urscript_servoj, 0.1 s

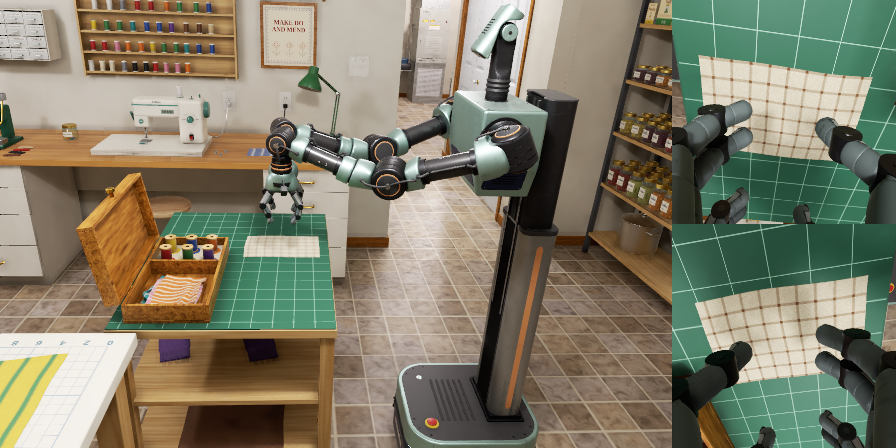R joints 63 -18 45 -5 -108 -161, 658 -50 978, 0 6 -100, -100 9 1, 48, tips 0 -33 145, 12 32 146, -12 32 146. L joints 63 -18 45 -6 -109 -161, 658 53 977, 0 -5 -100, 100 9 -1, 48, tips 0 33 145, 12 -32 147, -12 -32 146. Torso joints 700. Base. Camera 583 1492 1582, -5 -92 -40, -100 4 3
servoj([1.1050, -0.3141, 0.7833, -0.0902, -1.8900, -2.8029]) # right
rq_move(158) # right
set_thumb([0.000, -0.033, 0.145]) # right
set_index([0.012, 0.032, 0.146]) # right
set_middle([-0.012, 0.032, 0.146]) # right
servoj([1.1011, -0.3117, 0.7901, -0.0963, -1.8951, -2.8052]) # left
rq_move(158) # left
set_thumb([0.000, 0.033, 0.145]) # left
set_index([0.012, -0.032, 0.147]) # left
set_middle([-0.012, -0.032, 0.146]) # left
set_torso([0.700])
set_base([0.000, 0.000, 0.0000])

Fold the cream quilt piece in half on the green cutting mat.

servoj([1.0803, -0.3116, 0.8042, -0.0867, -1.8862, -2.8159]) # right
set_middle([-0.012, 0.031, 0.146]) # right
servoj([1.0732, -0.3078, 0.8171, -0.0889, -1.8918, -2.8024]) # left
set_index([0.012, -0.032, 0.146]) # left
